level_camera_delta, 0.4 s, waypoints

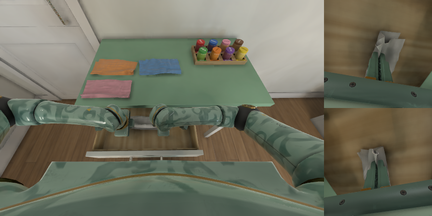R 6 533 183, 1 98 21, 1 21 -98, 2. L -168 536 182, 0 98 20, -2 -20 98, 2. Base. Head 0 62. Camera 1285, 0 88 47, 100 0 0

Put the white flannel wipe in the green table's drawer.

R500516474495500500498 L500516474495500500499
